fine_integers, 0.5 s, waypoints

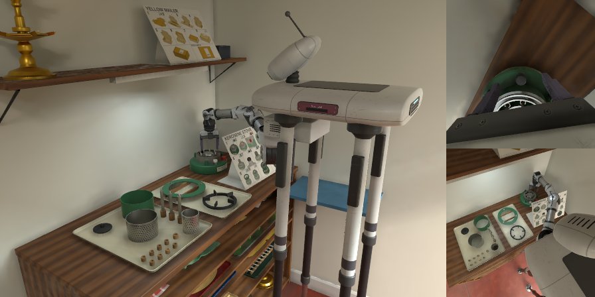R 867 -331 961, 9 -9 -99, -68 -73 0, 86. Base. Camera -401 1225 1613, 57 -76 -31, -80 -59 -2
86668,-33123,96139,28749,-11233,1848,8580,0,0,0

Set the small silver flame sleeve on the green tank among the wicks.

82438,-25803,100915,29107,-10519,1485,8580,-18,13,0
